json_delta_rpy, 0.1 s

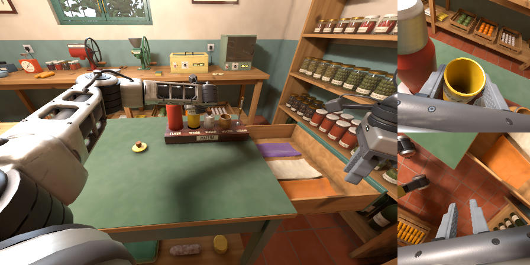R 481 -97 981, 0 -2 -100, 100 -2 0, 22. L 605 432 956, 50 68 -53, 81 -59 0, 58. Base. Head 35 34. Camera 112 51 1235, 67 48 -57, 58 -81 0

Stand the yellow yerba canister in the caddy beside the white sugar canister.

{"left": {"position": {"x": 0.0, "y": 0.1, "z": -3.1}, "grip": 0.48}}
